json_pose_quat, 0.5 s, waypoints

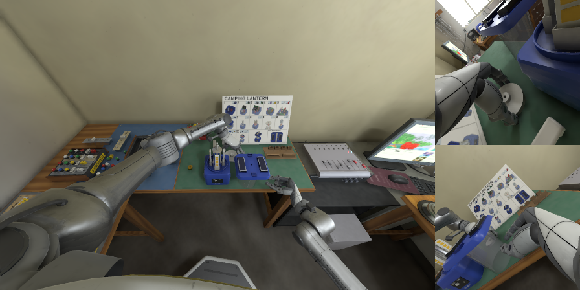R 517 -183 72, 33 92 -21, 94 -34 0, 4, tips 16 36 134, 17 65 136, 7 47 80, -11 44 72. L 694 4 17, 0 -2 -100, 26 97 -2, 79, tips 11 -2 135, 26 -96 136, 7 -98 135, -11 -43 69. Base. Head 8 46. Camera 135 10 684, 69 10 -72, 14 -99 0
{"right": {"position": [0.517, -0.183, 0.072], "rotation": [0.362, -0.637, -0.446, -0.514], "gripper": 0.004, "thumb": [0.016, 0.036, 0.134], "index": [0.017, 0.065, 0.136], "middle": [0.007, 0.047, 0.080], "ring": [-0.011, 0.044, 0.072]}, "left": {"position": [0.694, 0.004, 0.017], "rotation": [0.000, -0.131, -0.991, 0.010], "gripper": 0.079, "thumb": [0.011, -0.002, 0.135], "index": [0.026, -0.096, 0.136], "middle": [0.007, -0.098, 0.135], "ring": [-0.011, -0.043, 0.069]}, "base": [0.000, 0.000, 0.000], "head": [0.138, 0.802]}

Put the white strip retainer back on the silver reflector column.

{"right": {"gripper": 0.003, "index": [0.016, 0.065, 0.136]}, "left": {"position": [0.693, 0.004, 0.041], "rotation": [0.001, -0.135, -0.991, 0.009], "gripper": 0.064, "thumb": [0.011, -0.016, 0.134], "index": [0.025, -0.090, 0.136], "middle": [0.007, -0.091, 0.135], "ring": [-0.011, -0.044, 0.063]}}
